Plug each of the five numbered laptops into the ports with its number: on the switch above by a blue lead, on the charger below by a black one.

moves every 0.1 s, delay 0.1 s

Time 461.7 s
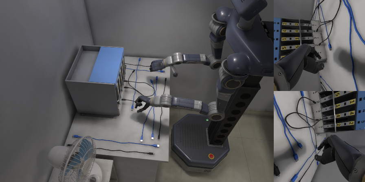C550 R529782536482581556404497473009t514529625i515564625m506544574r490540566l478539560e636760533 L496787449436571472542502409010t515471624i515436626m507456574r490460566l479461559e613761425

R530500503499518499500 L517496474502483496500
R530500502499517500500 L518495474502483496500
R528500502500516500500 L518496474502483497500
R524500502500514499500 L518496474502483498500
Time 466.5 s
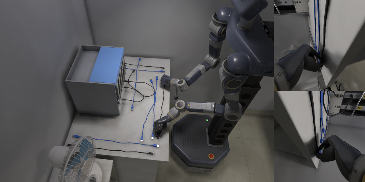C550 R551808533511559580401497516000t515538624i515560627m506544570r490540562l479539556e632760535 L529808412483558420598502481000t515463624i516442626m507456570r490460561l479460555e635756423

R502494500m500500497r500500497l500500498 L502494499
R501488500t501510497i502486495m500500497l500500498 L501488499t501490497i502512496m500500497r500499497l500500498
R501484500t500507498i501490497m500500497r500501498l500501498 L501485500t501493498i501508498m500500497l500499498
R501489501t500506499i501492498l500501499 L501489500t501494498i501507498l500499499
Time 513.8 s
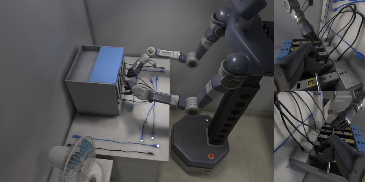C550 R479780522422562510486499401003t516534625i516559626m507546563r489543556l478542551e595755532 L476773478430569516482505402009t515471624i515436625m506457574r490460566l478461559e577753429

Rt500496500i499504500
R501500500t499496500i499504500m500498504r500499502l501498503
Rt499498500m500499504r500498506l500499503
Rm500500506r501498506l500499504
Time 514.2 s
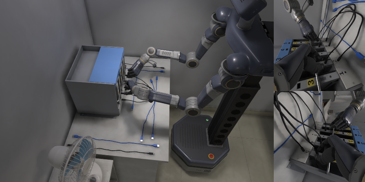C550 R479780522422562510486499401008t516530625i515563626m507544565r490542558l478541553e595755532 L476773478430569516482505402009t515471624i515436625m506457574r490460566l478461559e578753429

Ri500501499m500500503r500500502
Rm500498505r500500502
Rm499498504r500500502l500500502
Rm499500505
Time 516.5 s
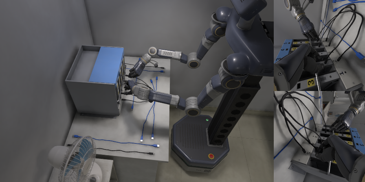C550 R482781522422562508489498401000t515537625i516557626m506544574r490540566l479539560e598756532 L476773478430569516482505402009t515471624i515436625m506457574r490460566l478461559e578753429

Rt501517494i502487494m500500497r500500497l500500497
Rt501514495i502489495l501500497
Rt501508498i501493498m500500497r500500497l501500497
R500499500m500500497r500500497l501501497
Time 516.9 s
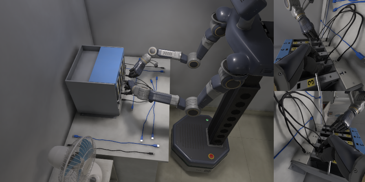C550 R482781522422562508489498401000t515540624i516556625m506544572r490540563l479539557e598756532 L476773478430569516482505402009t515471624i515436625m506457574r490460566l478461559e577753429

R498498500t501506498i501494498m500500497
R496497501t500507498m500500497r500500497l500500498
R495497502m500500497r500501498l500501498
R493497502m500500497
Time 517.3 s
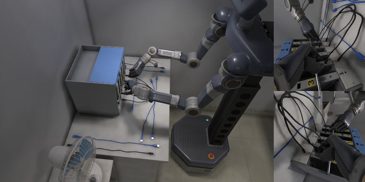C550 R482781522422562508489498401000t517540624i516556625m506544568r490540560l479540554e597756532 L476773478430569516482505402009t515471624i515436625m506457574r490460566l478461559e578753429

R492497502m500500499l500501500
R491497503r500501501l500500501
R490497504m500500502
R489497504r500500501l500499502
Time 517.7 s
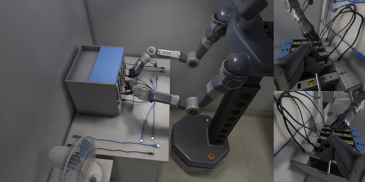C550 R481781522423563507489498401000t519540624i517556625m506544567r490541560l479541554e595755533 L476773477430569516482505402009t515471624i515436625m506457574r490460566l478461559e577753429

hold
hold
hold
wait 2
R493496504
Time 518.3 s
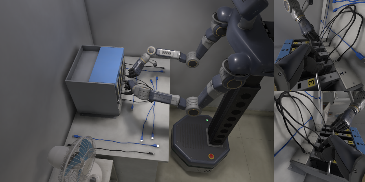C550 R481781522423563507490498401000t520540624i517556625m506544568r490541560l478540555e595755533 L477773478430569516482505402009t515471624i515436625m506457574r490460566l478461559e577753429

R496495504
R494495504
R492496504
R490496504
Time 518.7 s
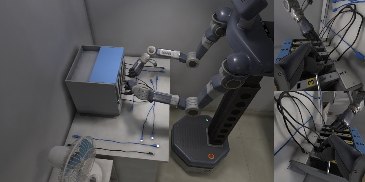C550 R481780522423563507490498401000t519540624i517556625m506544568r490541560l478540555e595755533 L476773477430569516482505402009t515471624i515436625m506457574r490460566l478461559e577753429

R489496505
hold
R492499504
R492498503
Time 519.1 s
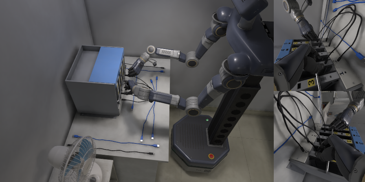C550 R480779522422563507490498401000t519540625i517556625m506544568r490541560l478540555e594755533 L476773478430569516482505402009t515471624i515436625m506457574r490460566l478461559e577753429

hold
R492499502
R492499501
R492500502
hold
R492500503
R492499503
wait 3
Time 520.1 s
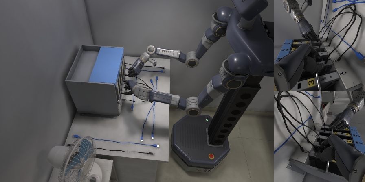C550 R480779522422563507489498401000t519539625i517555624m506544568r490541560l478540555e594755533 L476773478430569516482505402009t515471624i515436625m506457574r490460566l478461559e577753429

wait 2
R493499503 L500500500
R496499503 L503500500 B503500500
R499499503 L506501501 B506500501
R502499504 L508501501 B509501501
R504499504500502501500 L510501501 B511501501
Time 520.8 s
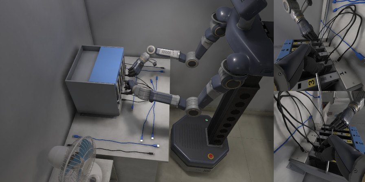C550 R480779522422563507490498401000t519540625i517555625m506544568r490541560l478540555e594755533 L477773478430569516483505402009t515471624i515436625m506457574r490460566l478461559e577754429

R506499503 L511501501 B512501501
R507499504 L512501501500501500500 B513501501
R507499504 L513500502 B514501502
R507499504 L513500501 B514501502
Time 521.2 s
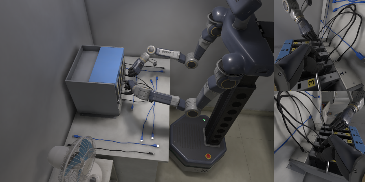C550 R480779522422563507489498401000t519540625i517555625m506544568r490541560l478540555e594757533 L476773478430569516482505402009t515471624i515436625m506457574r490460566l478461559e577755428

R506499504 L512500501 B513501501
R504499504 L511501501 B511501501
R502499504 L509501501 B509501501
R499499504 L506500501 B507501501
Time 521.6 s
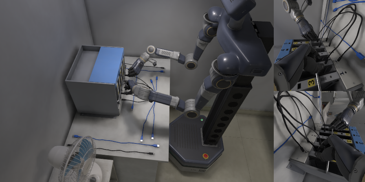C550 R480779522423563507490498401000t519539625i517555624m506544568r490541560l478540555e593759532 L476773478430569516483505402009t515471624i515436625m506457574r490460566l478461559e576757428

R496499504 L503500500
L501501500
hold
hold
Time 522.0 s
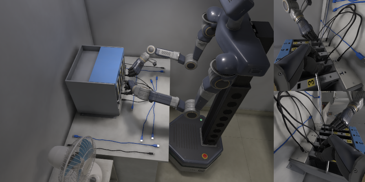C550 R480779522423563507490498401000t519539625i517555624m506544568r490541560l478540555e593759532 L477773478430569516483505402009t515471624i515436625m506457574r490460566l478461559e576758428

L499500500
hold
hold
R499500500500500500500 L504499491500492499500
Rt497506498i500496499r500500501 L508498483500484498500
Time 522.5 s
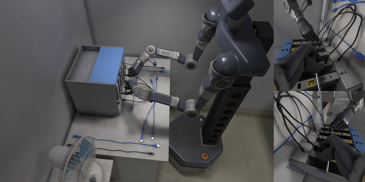C550 R480779522423563507490498401000t519539625i517555625m506544568r490541560l478540555e593759532 L477773477429569515484505401009t515471624i515436625m506457574r490460566l478461559e576758428

Rt500502500i500499500r500500501 L511498480500482497500
R499499500t501499500i500501500r500500499 L511498479500482497500
R501495500t501498500i500502500r500500499 L510498479500482498500
R506490499t501497500i500504500 L509499480500482498500
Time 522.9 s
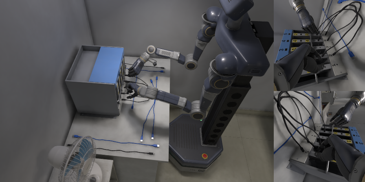C550 R480779522423563506490498401000t519538625i516556625m506544568r491541561l478540555e593759532 L481772467431572495512505401009t515471624i515436625m506457574r490460566l478461559e585760427

R517485498t500496500i500505500 L510499480500481498500
R524484497t498492500i499505501m500500502r500500502l500500502 L510499480500481498500
R516490497t497494500i499504501m500499503 L510499480500482498500
R503498498500499500500t497496499m500499504 L509499480501482498500
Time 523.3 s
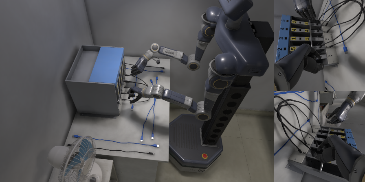C550 R487773521423563507490498401005t519532625i516561625m506544569r491541561l478540556e598760531 L485772457438575476540505408009t515471624i515436625m506457574r490460566l478461559e594761426

R497500498t497499500i499502500r499500502l500500502 L508501480501481498500
R497500498m500500502 L507501480501481498500
R498500497t499500500m500501502r500500502 L508501480501482498500
R499499497500499500500r500500502l501500501 L509501480500482499500
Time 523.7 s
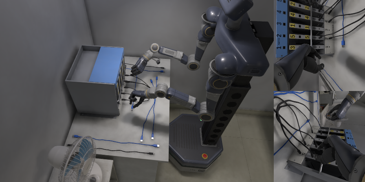C550 R486773520423563506491498400008t515530625i515564625m507543573r490541564l478540559e598760531 L488773448449577462564504424009t515471624i515436625m506457574r490460566l478461559e598761425

R500498497 L509501480500481499500
R500498497r500499501l501499501 L508501481501481499500
R499498497499500500500r500499501 L508502481501482499500
R499498497 L508502480501482499500
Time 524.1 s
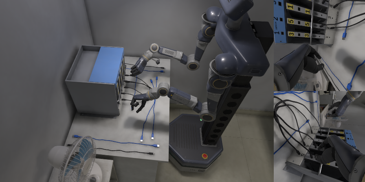C550 R485773519423563505491497400009t515530624i515564625m507544574r490540566l479539560e597760531 L493774437465578449585504448009t515471624i515436625m506457574r490460566l478461559e600761425

R500498496 L507501480501481499500
R500498496500499500500 L507501481501481499500
R500499497 L507502481501482500500
R500499497 L507502481500482500500
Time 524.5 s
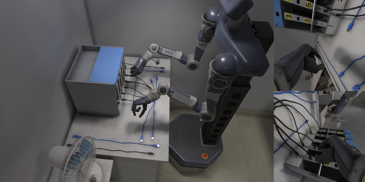C550 R485772518423563504492497400009t515530624i515564625m507544574r490540566l479539560e596760531 L496775429480580443596504471009t515471624i515436625m506457574r490460566l478461559e599761425

R500499497500500499500 L508502481500481499500
R500498497 L507502481501481499500
R500499496 L507502481501482500500
R500499496 L507503481500482500500
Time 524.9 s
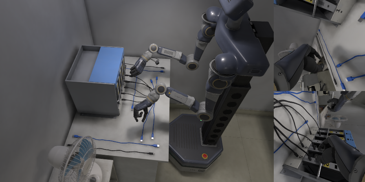C550 R485772516423564504492497400009t515530624i515564625m507544574r490540566l479539560e595759531 L500776421497580441600503499009t515471624i515436625m506457574r490460566l478461559e596761426

R500499497500499500500 L507503481500482500500
R500500497 L507502481500482500500
R500500497 L507502482501482500500
R500500497499500499500 L506502482501481500500
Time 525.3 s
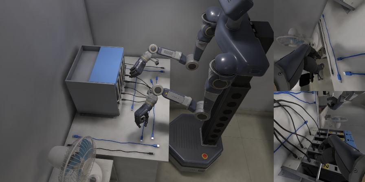C550 R484772515423564503493497400009t515530624i515564625m507544574r490540566l479539560e595759531 L503777412514581442596503527009t515471624i515436625m506457574r490460566l478461559e593761427

R500500497 L507502481500481500500
R500500496 L507502482500482500500
R500499496 L507502482500482500500
R499499497 L507502481500482500500
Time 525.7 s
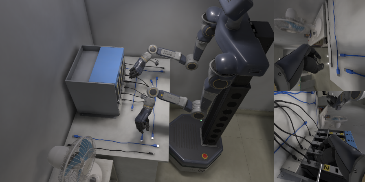C550 R484772513424565503493496400009t515530624i515564625m507544574r490540566l479539560e594759531 L506778404529581449584503554009t515471624i515436625m506457574r490460566l478461559e587760428

R499500497500499500500 L506502481500482500500
R499500497 L506502482501482500500
R499500497 L507502482501482500500
R500500497 L507502482500482500500
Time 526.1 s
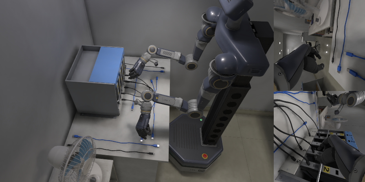C550 R483772512424565502494496400009t515530624i515564625m507544574r490540566l479539560e593759531 L509780396542582461566502575009t515471624i515436625m506457574r490460566l478461559e581759429

R500500497499500499500 L507502482500481500500
R499500497 L507502482500481500500
R499500498 L506502482500482500500
R499500498 L506502482500483500500
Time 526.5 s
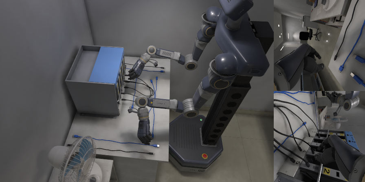C550 R482773510425566501494495400009t515530624i515564625m507544574r490540566l479539560e592759531 L512781389552582475541502591009t515471624i515436625m506457574r490460566l478461559e574757429

R499500497 L507501484500484501500
R499500497 L506501486500486501500
R499500498 L505501489500489500500
R499500498500499499500 L503500493500493500500
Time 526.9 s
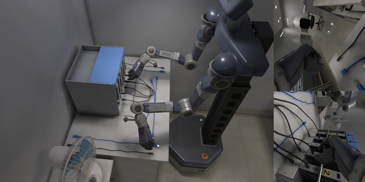C550 R481773509425566502494495400009t515530624i515564625m507544574r490540566l479539560e592759531 L515782382556582488519502598009t515471624i515436625m506457574r490460566l478461559e568755428

R499500498 L502500497500497500500
R499500499
R498500499
R498500499
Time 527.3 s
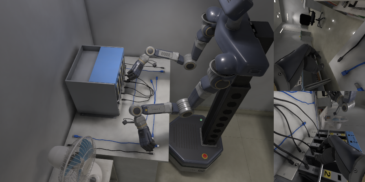C550 R480773509425567501495495400009t515530624i515564625m507544574r490540566l479539560e590758531 L515782381557582490515502599009t515471624i515436625m506457574r490460566l478461559e566754428

R499501500499500499500
R499501500
R499500501
R499500500
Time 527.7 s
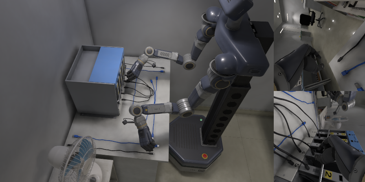C550 R479774508426567500495495400009t515530624i515564625m507544574r490540566l479539560e589758531 L515782381557582490515502599009t515471624i515436625m506457574r490460566l478461559e566754428

hold
L501499500
hold
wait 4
L498518502499499495500
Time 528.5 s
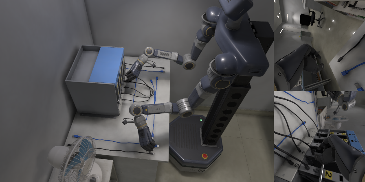C550 R479774508426567500495495400009t515530624i515564625m507544574r490540566l479539560e589758531 L515782381557582490515502599009t515471624i515436625m506457574r490460566l478461559e566754428

L494538503498499489500
L493544503498499487500
L494541503498499489500
L497533503499499493500
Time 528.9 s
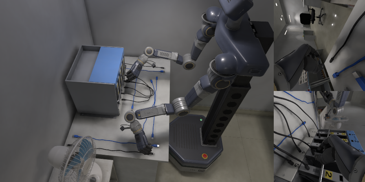C550 R479774508426567500494495400009t515530624i515564625m507544574r490540566l479539560e589758531 L513797382569571489513502599009t515471624i515436625m506457574r490460566l478461559e560751427

L500524501
L502517500
L502511501
L501505501
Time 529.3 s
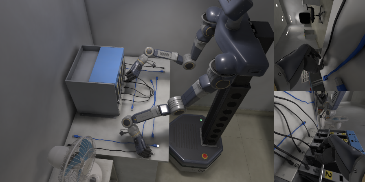C550 R479774508426567500495495400009t515530624i515564625m507544574r490540566l479539560e589758531 L512808382572568489513502599009t513470624i515436625m506457574r490460566l478461559e552746426

hold
Lt502500500i500501500
Lt502496500i500504500
Lt502495500i501505500
R501499500 Li501505500
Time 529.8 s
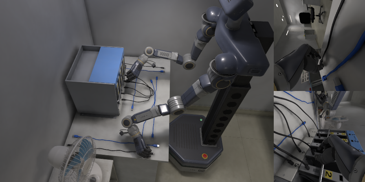C550 R479774508426567500495494400009t515530624i515564625m507544574r490540566l479539560e589758531 L512808382572568489513503599008t513469624i515436626m506457574r490460566l478461559e552746426

Lt502495500i501507500
Lt501495500i501508499
Lt501495500i501509499
Lt501495500i501510499
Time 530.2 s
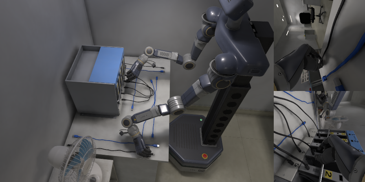C550 R479774508426567500495494400009t515530624i515564625m507544574r490540566l479539560e589758531 L512807382572568489513503599002t514464625i515438627m506457574r490460566l478461559e552746426

Li501510499
Lt501496499i501509498
Lt502492497i502512496m500500498r500500499l501500499
Lt503488495i503515494m500500497r500500497l501500497
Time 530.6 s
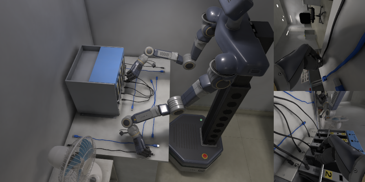C550 R479774508426567500495495400009t515530624i515564625m507544574r490540566l479539560e589758531 L512808382572569489513503599000t513463625i515442627m506457574r490460565l479461559e552746426

Lt503486495m500500497
Lm500500497r500500497
L503502502t502489496i503516494m500500497r500500497l501499497
L503501501m500500497
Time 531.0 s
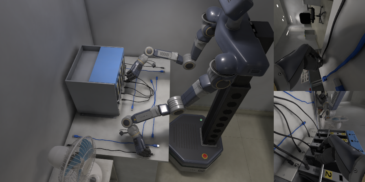C550 R479774508426567500495494400009t515530624i515564625m507544574r490540566l479539560e589758531 L512807382572569489513503599000t515461624i515440627m506456570r490460562l479461556e552746426

L503498501m500500497r500500497
L503495501m500500497r500499497l500500498
L502488501t501490497i502513496m500500497l500500498
L501484501t500493498i501509497m500500497r500499498l500499498
